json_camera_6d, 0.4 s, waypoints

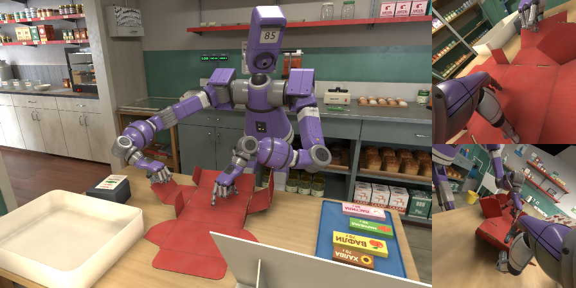R -217 167 1138, 28 92 26, 92 -18 -34, 9, tips 17 29 106, 18 64 108, 6 43 74, -10 40 66. L 34 207 1081, 2 94 34, 77 -23 59, 72, tips 15 13 123, 15 -104 124, 6 -43 74, -10 -40 66. Base. Camera 580, -3 -94 -34
{"right": {"position": [-0.217, 0.167, 1.138], "rotation": [0.268, -0.340, 0.901, 0.921, -0.183, -0.343], "gripper": 0.009, "thumb": [0.017, 0.029, 0.106], "index": [0.018, 0.064, 0.108], "middle": [0.006, 0.043, 0.074], "ring": [-0.010, 0.040, 0.066]}, "left": {"position": [0.034, 0.207, 1.081], "rotation": [-0.636, -0.251, 0.730, 0.772, -0.230, 0.593], "gripper": 0.072, "thumb": [0.015, 0.013, 0.123], "index": [0.015, -0.104, 0.124], "middle": [0.006, -0.043, 0.074], "ring": [-0.010, -0.040, 0.066]}, "base": [0.000, 0.000, 0.000]}

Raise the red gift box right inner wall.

{"right": {"position": [-0.217, 0.169, 1.137], "rotation": [0.268, -0.342, 0.901, 0.921, -0.183, -0.344], "gripper": 0.002, "thumb": [0.018, 0.033, 0.106], "index": [0.019, 0.057, 0.108], "middle": [0.006, 0.043, 0.074], "ring": [-0.010, 0.041, 0.066]}, "left": {"position": [0.036, 0.222, 1.086], "rotation": [-0.635, -0.249, 0.732, 0.772, -0.234, 0.590], "gripper": 0.058, "thumb": [0.017, -0.008, 0.128], "index": [0.017, -0.091, 0.127], "middle": [0.006, -0.043, 0.074], "ring": [-0.010, -0.040, 0.065]}, "base": [0.000, 0.000, 0.000]}
